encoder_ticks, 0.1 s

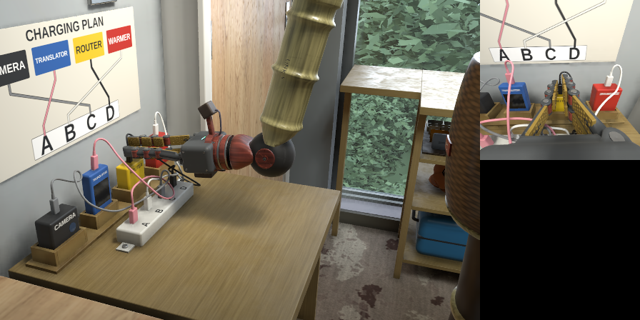R joints -28 60 32 74 -146 72 -9, 803 243 105, 99 -8 -11, -8 -100 2, 9. Torso joints 316. Base. Camera 378 1036 457, 24 -89 -39, -96 -26 1
1729,2729,2409,2890,391,2863,1945,9,316,0,0,2048

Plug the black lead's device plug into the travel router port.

1728,2726,2410,2894,393,2859,1942,20,315,0,0,2048
